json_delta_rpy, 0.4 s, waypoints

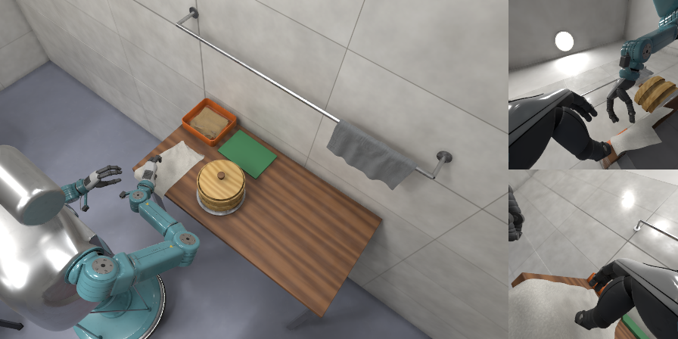R 505 71 46, 52 27 -81, 72 38 59, 52, tips 15 13 125, 21 80 126, 4 81 126. L 383 179 25, 83 -48 -28, -24 13 -96, 53, tips 15 -13 124, 21 -81 126, 4 -81 126. Base. Camera 120 -666 1372, 42 27 -87, 61 -79 6

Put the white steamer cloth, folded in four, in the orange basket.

{"right": {"position": {"x": 0.2, "y": -0.1, "z": -8.0}, "thumb": {"thumb_x": -0.1, "thumb_y": 0.3, "thumb_z": 0.0}, "index": {"index_x": 0.0, "index_y": -0.2, "index_z": 0.0}, "middle": {"middle_x": 0.0, "middle_y": -0.1, "middle_z": 0.0}}, "left": {"thumb": {"thumb_x": 0.1, "thumb_y": 0.3, "thumb_z": 0.0}, "index": {"index_x": 0.0, "index_y": -0.2, "index_z": 0.0}, "middle": {"middle_x": 0.0, "middle_y": -0.2, "middle_z": 0.0}}}
